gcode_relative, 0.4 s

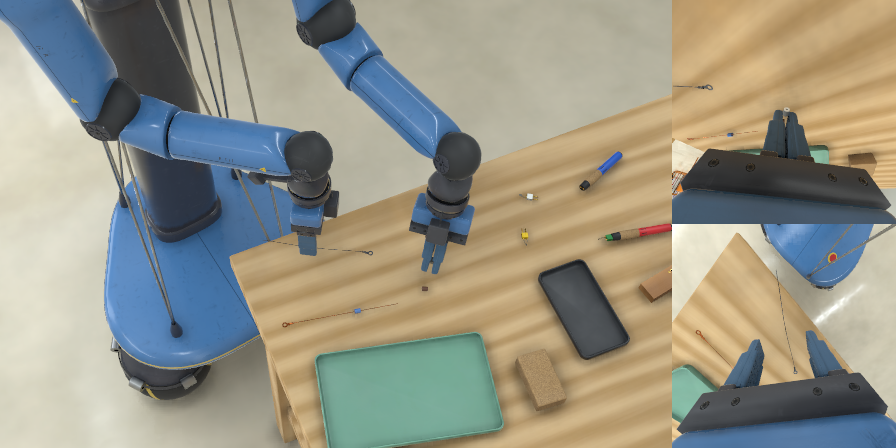R 389 64 62, 0 0 -100, -77 64 0, 60. L 537 212 37, 22 -27 -94, 75 66 -1, 7. Camera 1120 -349 1488, -43 27 -86, 53 85 0

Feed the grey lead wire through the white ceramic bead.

T1 G91 G1 X-0.2 Y-0.1 Z-1.8
T2 G91 G1 X12.6 Y-10.0 Z38.6 A-17.0 B10.5 C14.4 S0.0
